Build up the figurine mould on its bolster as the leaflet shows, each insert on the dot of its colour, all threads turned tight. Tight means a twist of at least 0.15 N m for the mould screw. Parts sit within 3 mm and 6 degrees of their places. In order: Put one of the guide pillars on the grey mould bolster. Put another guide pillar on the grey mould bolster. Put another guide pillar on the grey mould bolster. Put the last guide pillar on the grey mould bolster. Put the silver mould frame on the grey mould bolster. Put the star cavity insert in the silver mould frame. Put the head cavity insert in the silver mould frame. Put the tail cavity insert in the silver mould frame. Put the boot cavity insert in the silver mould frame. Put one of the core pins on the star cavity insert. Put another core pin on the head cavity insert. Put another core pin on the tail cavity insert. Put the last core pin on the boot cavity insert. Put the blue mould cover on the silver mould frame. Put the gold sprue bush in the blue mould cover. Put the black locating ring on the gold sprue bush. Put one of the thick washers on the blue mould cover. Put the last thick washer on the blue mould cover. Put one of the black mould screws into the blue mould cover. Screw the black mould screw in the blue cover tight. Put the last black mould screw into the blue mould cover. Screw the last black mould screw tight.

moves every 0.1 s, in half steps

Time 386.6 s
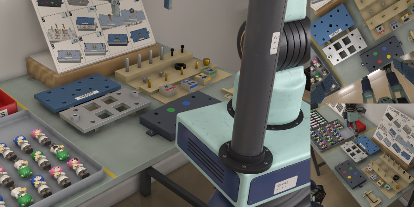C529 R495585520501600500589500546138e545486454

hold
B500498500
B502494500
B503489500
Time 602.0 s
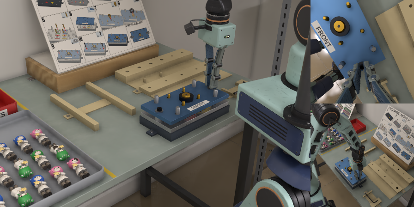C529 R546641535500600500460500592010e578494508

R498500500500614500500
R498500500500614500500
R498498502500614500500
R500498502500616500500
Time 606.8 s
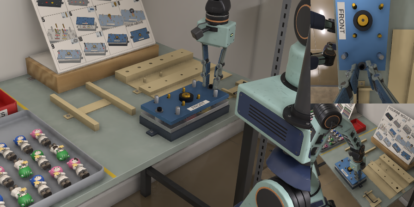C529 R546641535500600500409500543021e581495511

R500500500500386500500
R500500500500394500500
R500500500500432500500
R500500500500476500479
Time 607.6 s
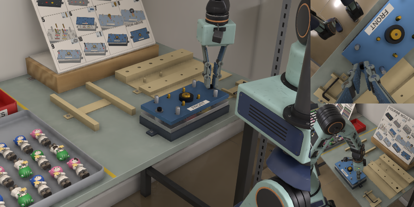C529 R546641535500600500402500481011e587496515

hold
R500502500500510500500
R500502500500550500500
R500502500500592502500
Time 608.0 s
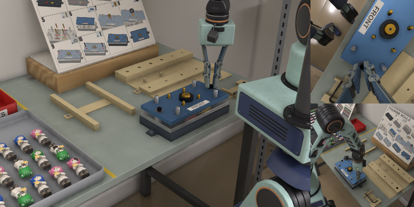C529 R546641535500600500400500507010e586496514

R500500500500610502500
R498500500500616500500
R498500500500616500500
R498500500500614500500
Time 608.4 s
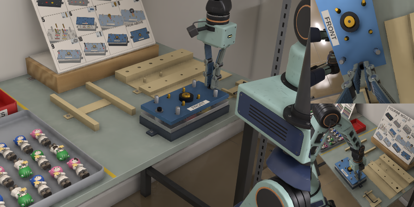C529 R546641535500600500432500574010e580494509

R498500500500616500500
R498500500500616500500
R498500500500614502500
R498500502500614502500
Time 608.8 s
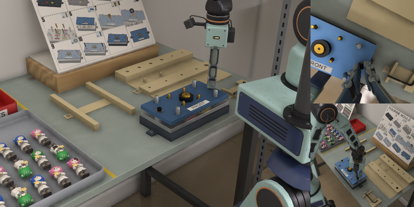C529 R546641534500600500513500599010e574493505

R498500502500614500500
R498500502500616500500
R498500502500614502500
R500500504500614502500
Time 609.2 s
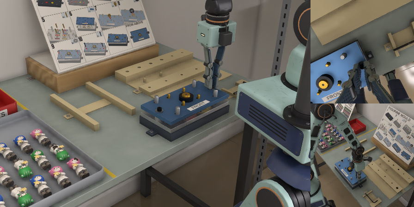C529 R546641534500600500585500553010e568493501

R500500504500614500500
R500500504500616500500
R500500504502616500500
R500500504502614500500
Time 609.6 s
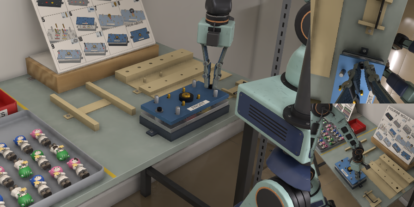C529 R546641534500600499591500459010e563494498

R500500504502614500500
R502500504502614500500
R502500504502614500500
R502500504502614500500
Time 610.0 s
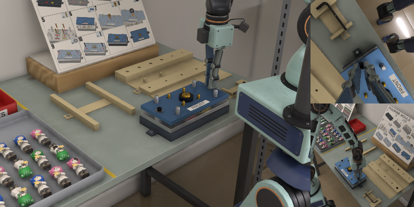C529 R545642534500600500538500408010e557495493

R502498502502614500500
R502498502500608500500
R502498502500568500500
R500500502
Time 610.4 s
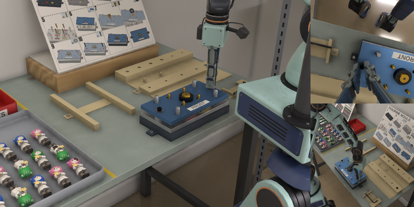C529 R546641534500600500468500405012e551496489

hold
R500500502500502500500
hold
R500500502502500500510
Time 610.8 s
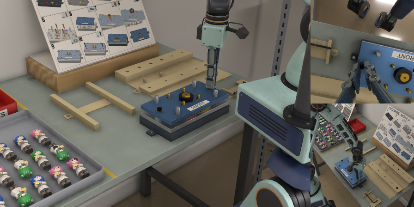C529 R546641534500600500467500406011e551497489

hold
R500500502500500500500
hold
R502498498
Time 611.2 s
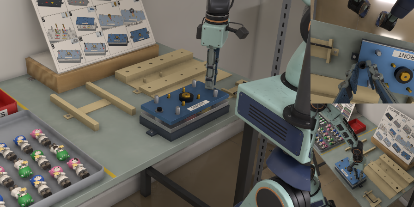C529 R545641535500600500467500406022e551496489

R502488498
R498474498500500500538
R490452495
R481436492
